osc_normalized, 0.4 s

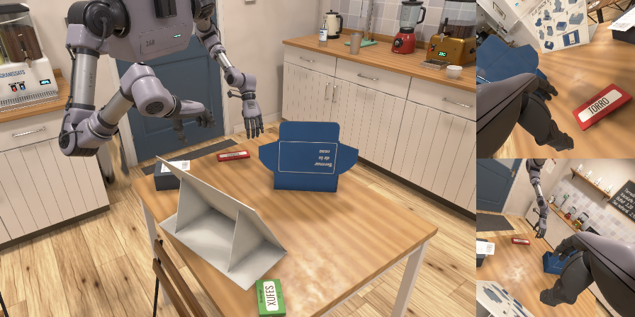R 331 -160 362, -2 26 -97, -6 96 26, 70, tips 15 5 124, 24 89 125, 5 89 125, -15 89 122, -37 88 109. L 178 330 121, 0 0 -100, -72 69 0, 84, tips 15 3 124, 25 -96 125, 5 -97 126, -15 -96 122, -38 -95 107. Base. Camera 1002 -803 810, -53 68 -51, 80 60 -4

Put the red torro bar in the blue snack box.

[0.000, 0.000, 0.000, 0.000, 0.000, 0.000, -0.44, 0.000, 0.000, 0.000, 0.000, 0.000, 0.000, 0.000, 0.000, 0.000, 0.000, 0.000, 0.000, 0.000, 0.000, 0.000, -0.235, -0.320, -0.216, 0.000, 0.001, 0.075, -0.75, 0.000, 0.000, 0.000, 0.000, 0.000, 0.000, 0.000, 0.000, 0.000, 0.000, 0.000, 0.000, 0.000, 0.000, 0.000, 0.000, 0.000, 0.000]
